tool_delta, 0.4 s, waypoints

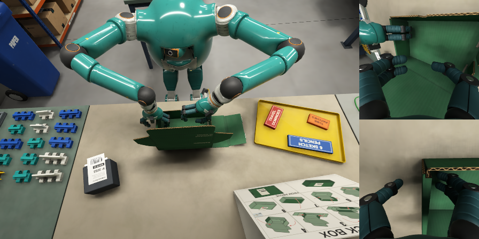R -177 759 365, -2 100 -3, 100 2 6, 66, tips 0 -42 141, 12 42 143, -12 41 142. L -11 661 333, -60 80 -8, 80 60 0, 44, tips 0 32 130, 12 -30 131, -12 -30 130. Base. Camera 785, -8 89 45, 100 9 0

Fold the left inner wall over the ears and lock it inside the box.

R501506488498503500499t500500500i500499500 L529619420477505497501t500501500i500500500m500500500 B500500500
